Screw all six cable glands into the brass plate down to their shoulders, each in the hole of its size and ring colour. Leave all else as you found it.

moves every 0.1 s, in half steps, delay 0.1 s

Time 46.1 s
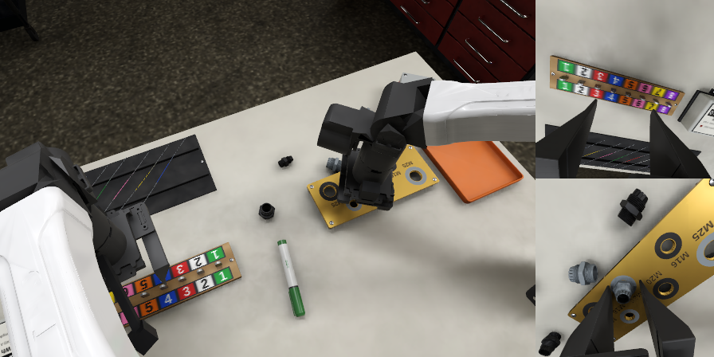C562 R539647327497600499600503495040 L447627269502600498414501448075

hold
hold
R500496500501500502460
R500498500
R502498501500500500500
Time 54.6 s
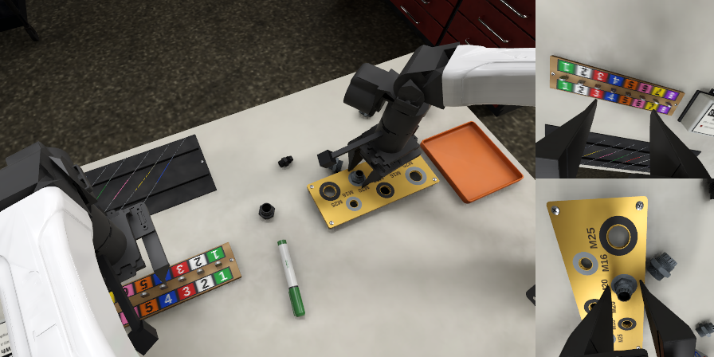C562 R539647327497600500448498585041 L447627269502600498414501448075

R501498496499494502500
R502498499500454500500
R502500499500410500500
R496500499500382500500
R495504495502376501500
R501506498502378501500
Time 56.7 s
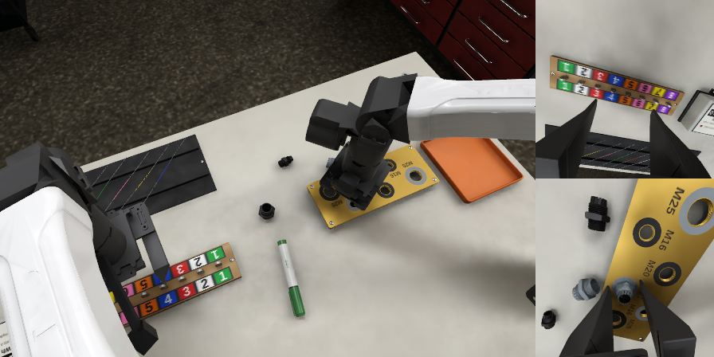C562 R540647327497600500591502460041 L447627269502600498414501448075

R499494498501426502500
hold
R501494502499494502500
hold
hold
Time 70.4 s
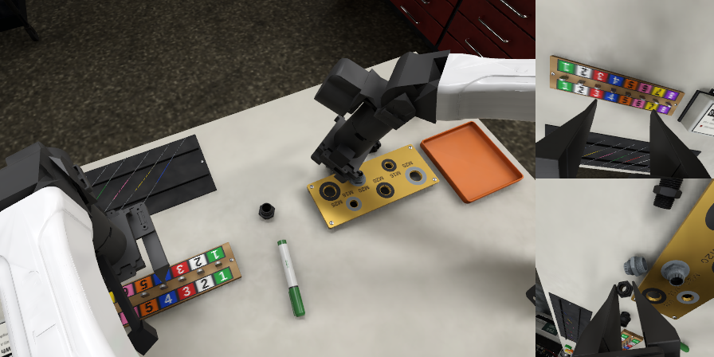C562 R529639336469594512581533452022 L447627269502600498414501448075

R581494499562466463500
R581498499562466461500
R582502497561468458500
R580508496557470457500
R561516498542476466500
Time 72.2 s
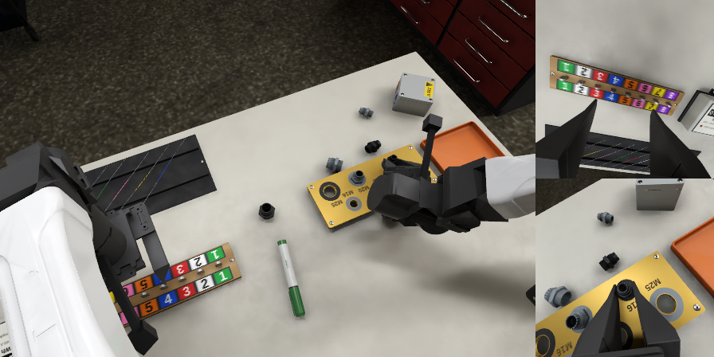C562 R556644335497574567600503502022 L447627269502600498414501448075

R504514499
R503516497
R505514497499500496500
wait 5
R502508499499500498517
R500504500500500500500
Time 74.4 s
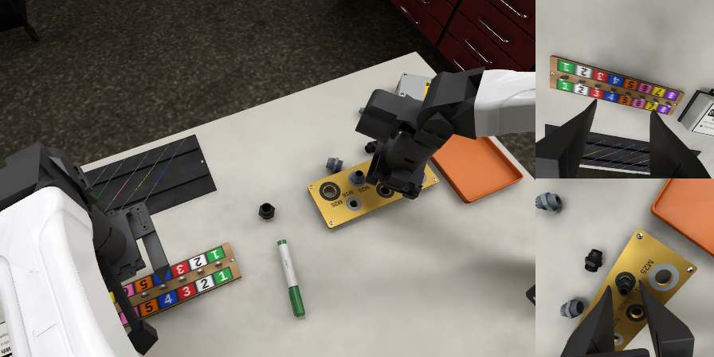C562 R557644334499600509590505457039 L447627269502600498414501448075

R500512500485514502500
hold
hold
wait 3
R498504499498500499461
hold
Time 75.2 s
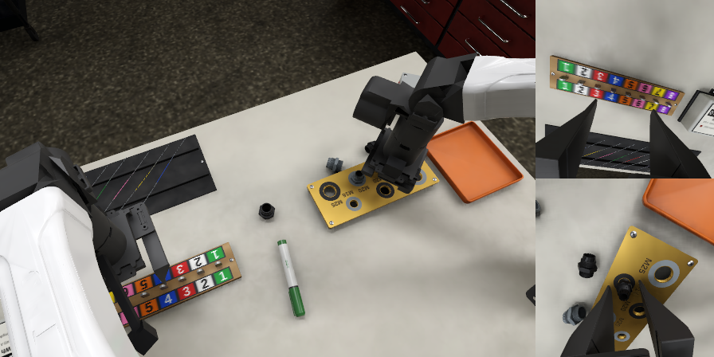C562 R557645334497600500586502450039 L447627269502600498414501448075

hold
R500506500499508498500
R502512501499548498500
R503516503496594499500
R502518501494618498500
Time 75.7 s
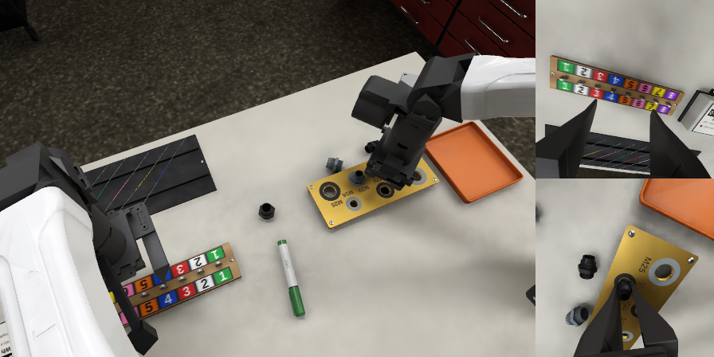C562 R557645334497600501575503433019 L447627269502600498414501448075

R500518500492624498500
R500518500492624498500
R500516500494624498500
R502516501494624498500
R500516500494626498500
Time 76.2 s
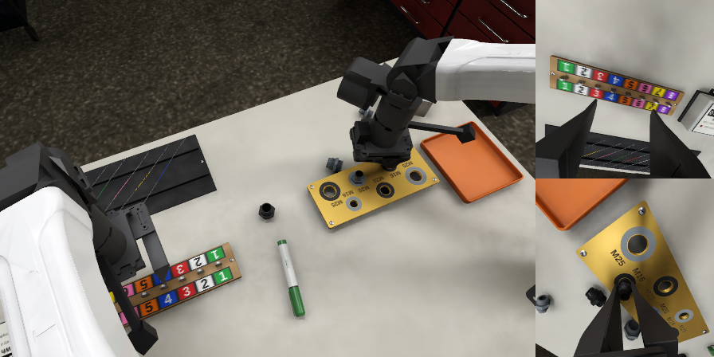C562 R557645334497600501480500402019 L447627269502600498414501448075

R500514500494626500500
R500510500493624502500
R502510501493622502500
R502510501493622502500
R502510501494626500500
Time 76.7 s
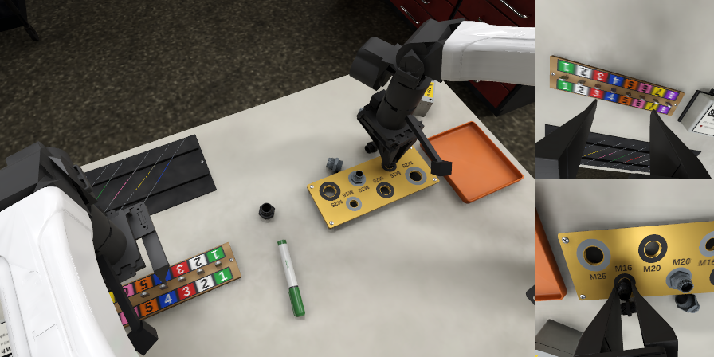C562 R557645334497600501405497469019 L447627269502600498414501448075

R502510501494624500500
R502510501496624501500
R502510501496624501500
R499510498494624500500
R497510495496614501500
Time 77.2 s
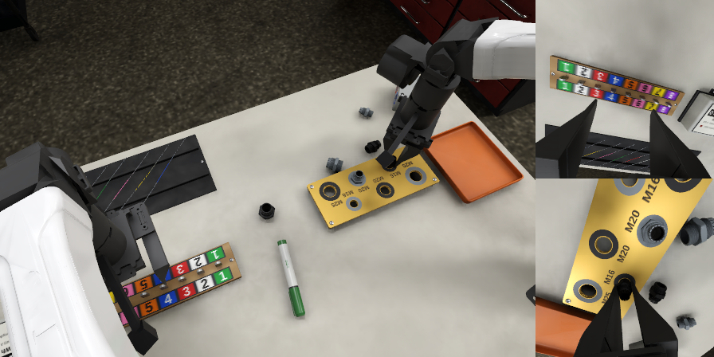C562 R557645334497600501427497568019 L447627269502600498414501448075

R501508498498574501500
R504508501498534499517
R504506501
hold
R501506498
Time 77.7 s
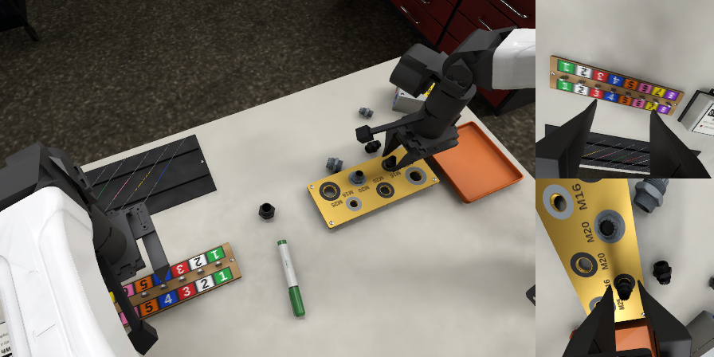C562 R557645335497600501462498592036 L447627269502600498414501448075

R502506499499494498500
R503504503501456498500
R499500502500410500500
R495500503502382501500
R496502499502376501500
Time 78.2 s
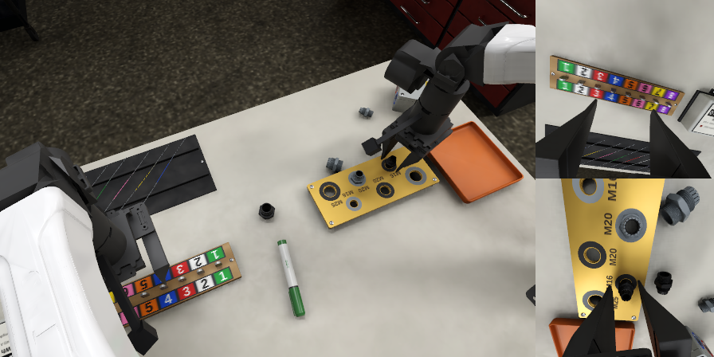C562 R556645334497600500422498563036 L447627269502600498414501448075

R500504500502378499500
R500504500502378499500
R499504498502376499500
R499506498502378499500
R498506499502376499500
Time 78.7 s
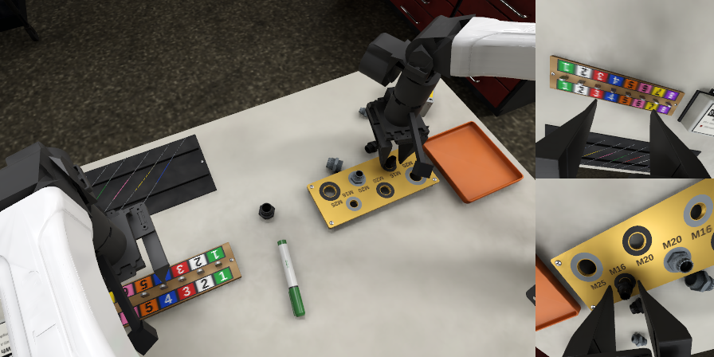C562 R557645334497600500407497464036 L447627269502600498414501448075

R499504502502376499500
R499500502504378499500
R499498502506378500500
R500498500506376500500
R502498499504376499500
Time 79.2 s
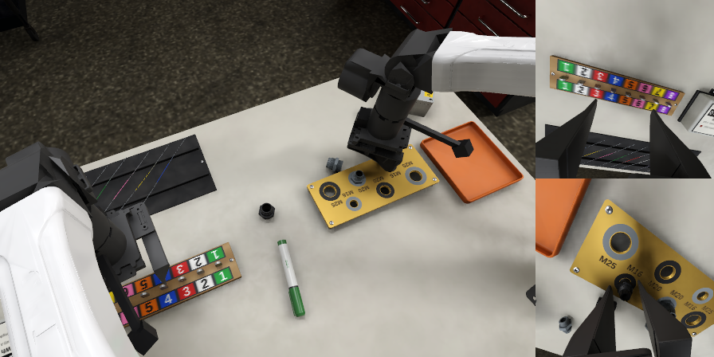C562 R557646334498600500484500401036 L447627269502600498414501448075

R500492500504376501500
R498490501506378502500
R498492499506376502500
R498494499506376502500
R499496502504378501500
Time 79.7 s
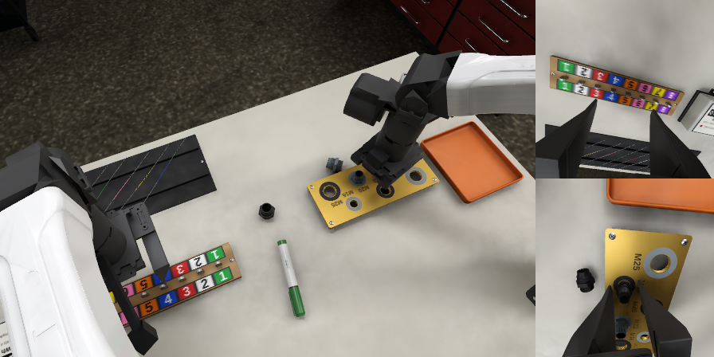C562 R557646334498600500578502437036 L447627269502600498414501448075

R503494505504388501500
R501494502501426502500
R501494502501468502500
hold
hold
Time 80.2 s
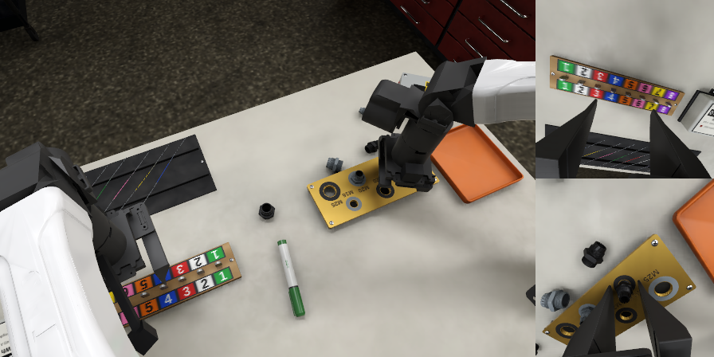C562 R557646334498600500599502486036 L447627269502600498414501448075

R500496500502500501464
hold
R500496500
R500496500500508500500
R500500500500546500500
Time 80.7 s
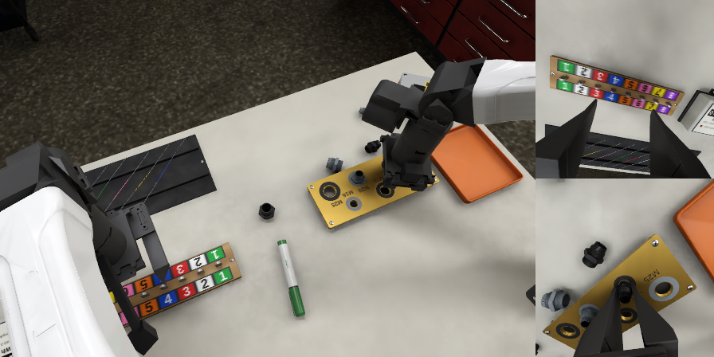C562 R557646334498600500599502485019 L447627269502600498415501448075

R500504500499590498500
R501504502499618498500
R503504503496626499500
R500504500496624499500
R500504500496624499500
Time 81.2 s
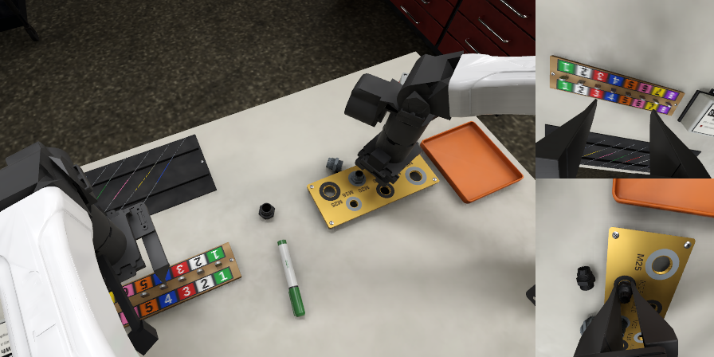C562 R557646334498600500549501413019 L447627269502600498415501448075

R500502500496622499500
R498502499496626499500
R498502499496626499500
R498502499496622499500
R499498502498624501500
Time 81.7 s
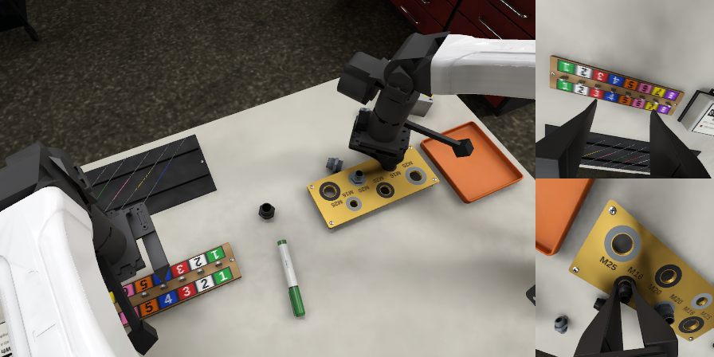C562 R557647334498600500449499414019 L447627269502600498414501448075

R499496502497622503500
R499494502497622503500
R500494500497624503500
R499496502496622501500
R501496502495624503500
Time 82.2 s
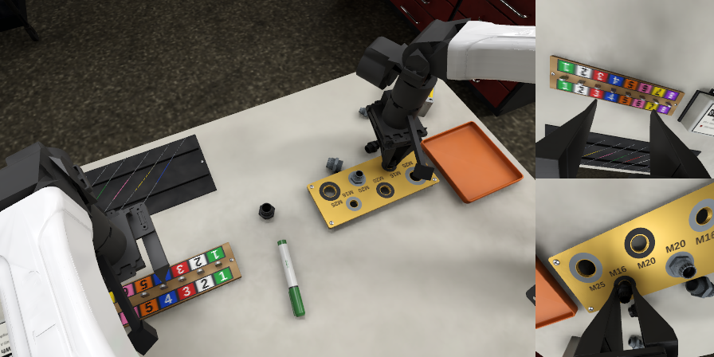C562 R557646334498600500400498500019 L447627269502600498414501448075

R501496502497626503500
R501496502498626501500
R498496499496622501500
R497496497498614501500
R500496500498576501500
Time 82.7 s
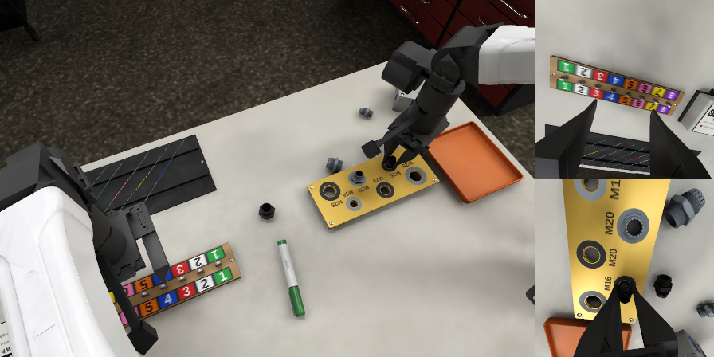C562 R556646334498600500449499586019 L447627269502600498414501448075

R503496503500532500517
R502496501
hold
hold
R502496501502494501500
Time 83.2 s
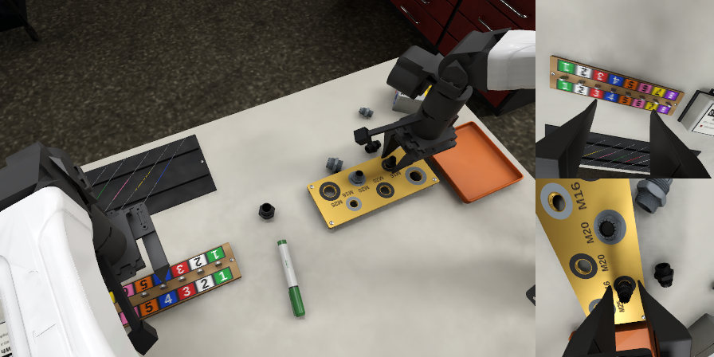C562 R557646334498600500461499592036 L447627269502600498414501448075

R501496502501456502500
R501494502501412502500
R497496503502384501500
R494502498502378501500
R498506499502378499500
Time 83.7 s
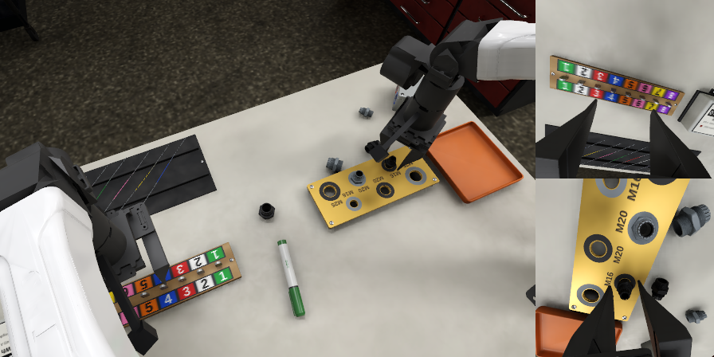C562 R556645334496600500411497545036 L447627269502600498414501448075

R501506498502378499500
R501506498502376499500
R500506500502376499500
R498506499502378499500
R500504500502376499500
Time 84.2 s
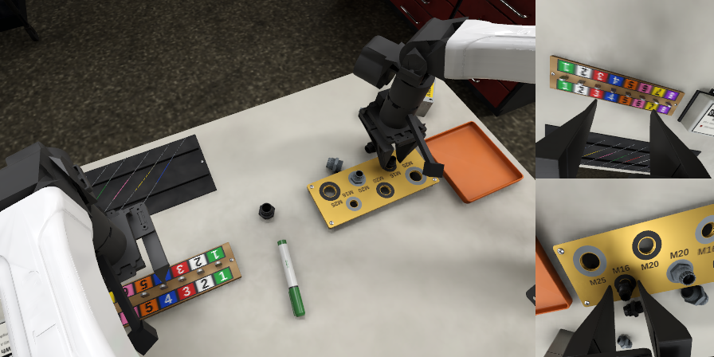C562 R557646334497600500416498446036 L447627269502600498414501448075

R500500500504376499500
R499498502506376500500
R499498502506378500500
R502496501504378499500
R500492500504378501500
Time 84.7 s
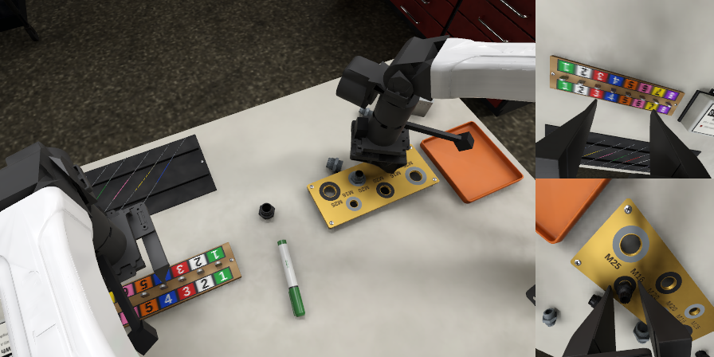C562 R557647334498600500495500400036 L447627269502600498414501448075

R498490501506378502500
R498492499506376502500
R498494499504376501500
R499494502504378501500
R501494502503386503500
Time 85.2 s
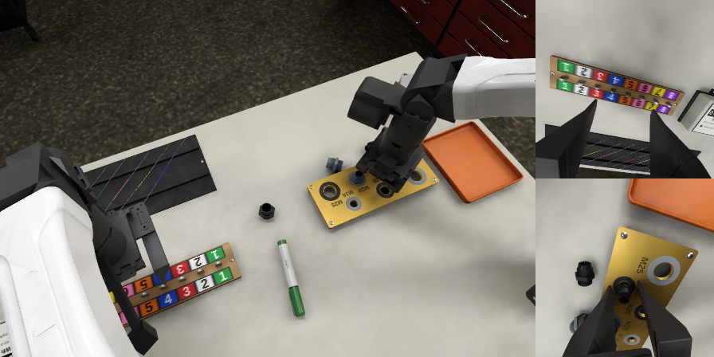C562 R557646334498600500589501454036 L447627269502600498414501448075

R500494500503424503500
R501494502501468502500
hold
hold
R500496500502500501464
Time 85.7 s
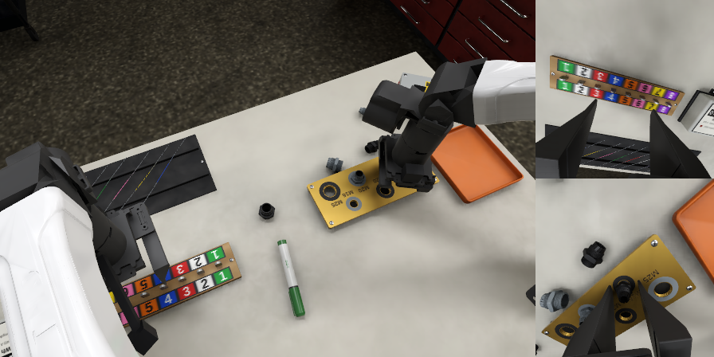C562 R557646334498600500599502486036 L447627269502600498414501448075

R498496499
R498496499500500500500
R500498500500508500500
R500500500500546500500
R500504500499590498500
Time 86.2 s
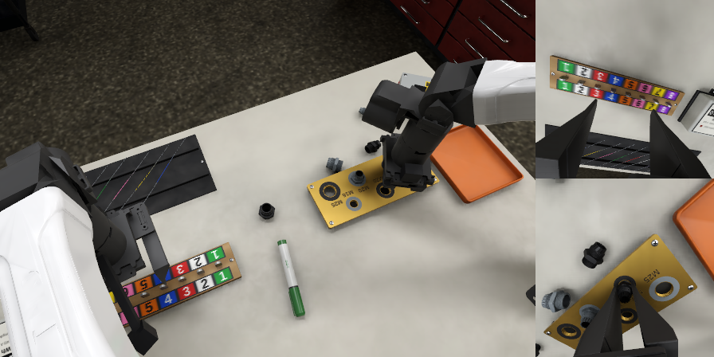C562 R556646334497600500597503476019 L447627269502600498414501448075

R502504501497618497500
R503504503496624499500
R502504501496624499500
R500504500496624499500
R500504500496626499500
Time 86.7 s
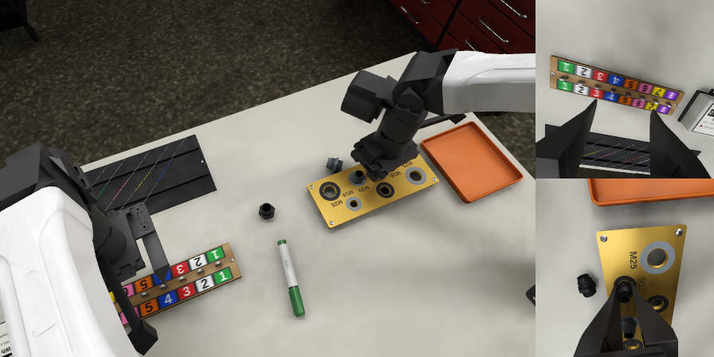C562 R557647334498600500531501405019 L447627269502600498414501448075

R500504500496626499500
R498502499496624501500
R498502499496624501500
R499500502496624501500
R499496502495626503500
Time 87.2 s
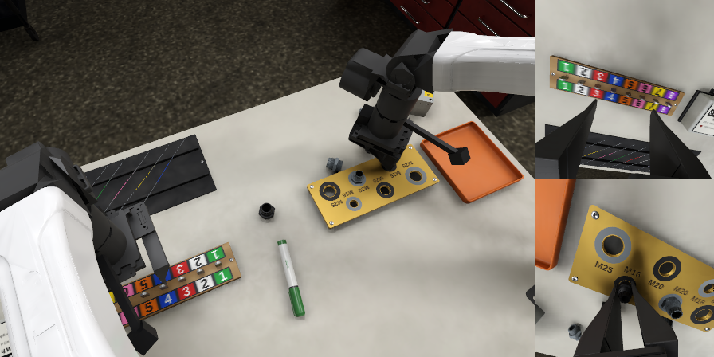C562 R557647334497600501433499426019 L447627269502600498414501448075

R499496502495626503500
R500496500495624503500
R500496500495622503500
R500496500495626503500
R501496502495624503500
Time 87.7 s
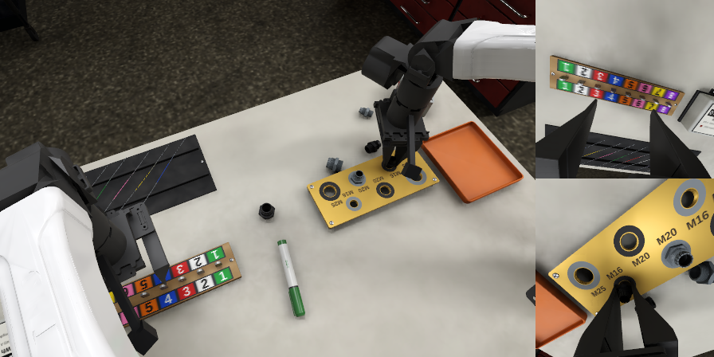C562 R557646334497600500402497522019 L447627269502600498414501448075

R502496501495624503500
R499496498496620501500
R497496495498614501500
R500496500498574501500
R503496503500534500517
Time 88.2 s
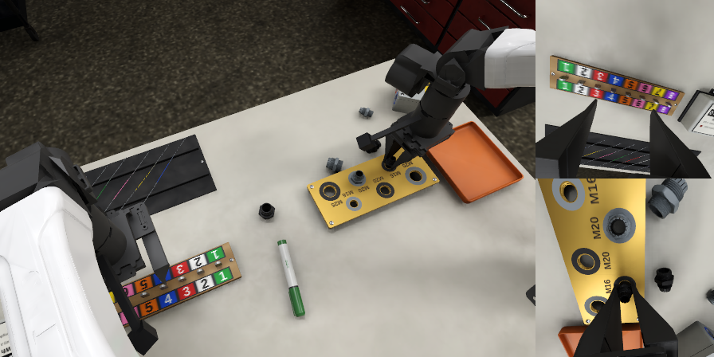C562 R557646334497600500459499591019 L447627269502600498414501448075

hold
hold
hold
R502496501500494500500
R502496501502454501500
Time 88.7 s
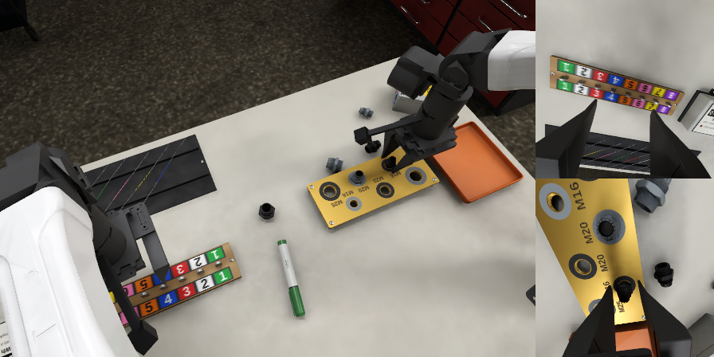C562 R557646334498600500462499592036 L447627269502600498414501448075

R499494502502410501500
R497498503502384501500
R496504499502376501500
R501506498502378499500
R500506500502378499500
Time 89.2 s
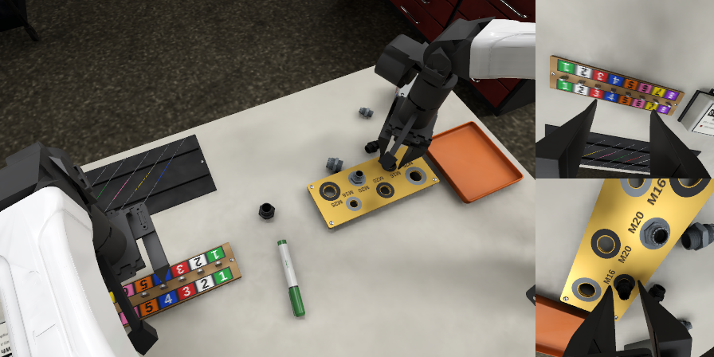C562 R557646334497600500403497526036 L447627269502600498414501448075

R500506500502378499500
R501506498502376499500
R500504500502374499500
R498504499502378499500
R499502502504378499500
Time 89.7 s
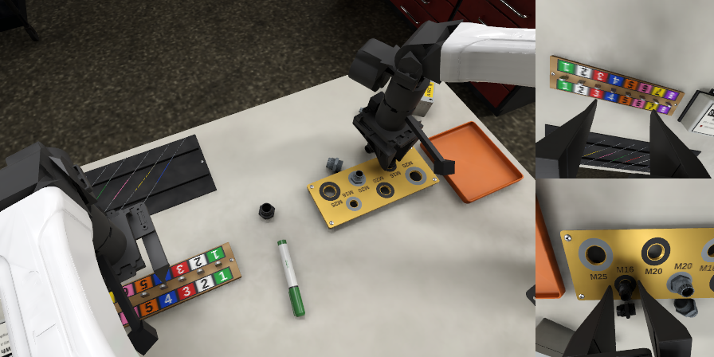C562 R557646334497600500423498436036 L447627269502600498414501448075

R500500500504380499500
R500498500504380499500
R502498499504376499500
R500492500506378502500
R498492501506378502500
